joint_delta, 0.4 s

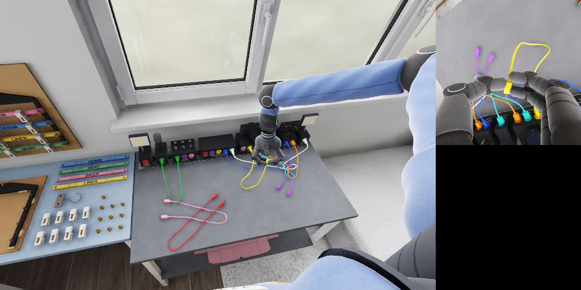R joints 83 52 -114 99 -71 -7 79, 650 -391 142, -14 -13 -98, 53 83 -18, 4, tips 0 -15 158, 15 10 159, -15 13 160. Torso joints 892. Base. Head -16 49. Camera 132 37 960, 63 -21 -75, -28 -96 3

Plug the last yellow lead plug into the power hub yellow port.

R491374494448476491451496t500519488i500487492m500484491 T501 B500500500
